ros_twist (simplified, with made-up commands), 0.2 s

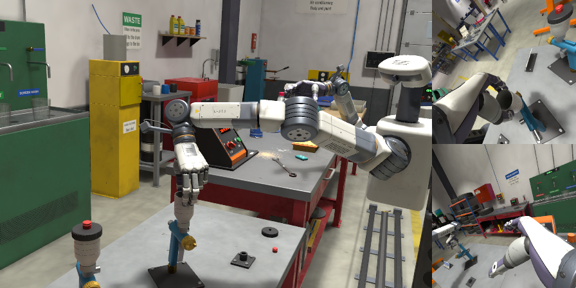R 451 -76 470, -1 90 -43, 94 16 31, 96, tips 15 -12 123, 21 106 124, 4 106 125, -13 107 122, -28 104 102. L 480 673 266, 0 0 -100, 81 -58 0, 46, tips 15 -16 125, 25 -77 126, 6 -77 126, -10 -40 66, -21 -39 60. Base. Camera -90 1501 654, 49 -84 -24, -86 -51 5

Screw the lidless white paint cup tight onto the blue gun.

right_twist: {linear: {x: 0.000, y: 0.000, z: 0.000}, angular: {x: 0.00, y: 0.00, z: 0.00}}
right_gripper: {position: 0.096}
right_thumb: {thumb_x: 0.000, thumb_y: 0.000, thumb_z: 0.000}
right_index: {index_x: 0.000, index_y: 0.000, index_z: 0.000}
right_middle: {middle_x: 0.000, middle_y: 0.000, middle_z: 0.000}
right_ring: {ring_x: 0.000, ring_y: 0.000, ring_z: 0.000}
right_little: {little_x: 0.000, little_y: 0.000, little_z: 0.000}
left_twist: {linear: {x: 0.000, y: 0.000, z: 0.000}, angular: {x: 0.00, y: 0.00, z: -0.61}}
left_gripper: {position: 0.032}
left_thumb: {thumb_x: 0.004, thumb_y: -0.042, thumb_z: -0.007}
left_index: {index_x: 0.000, index_y: 0.007, index_z: -0.004}
left_middle: {middle_x: 0.000, middle_y: 0.004, middle_z: -0.006}
left_ring: {ring_x: 0.000, ring_y: 0.000, ring_z: -0.010}
left_little: {little_x: 0.001, little_y: 0.000, little_z: -0.011}
cmd_vel: {linear: {x: 0.000, y: 0.000}, angular: {z: 0.00}}
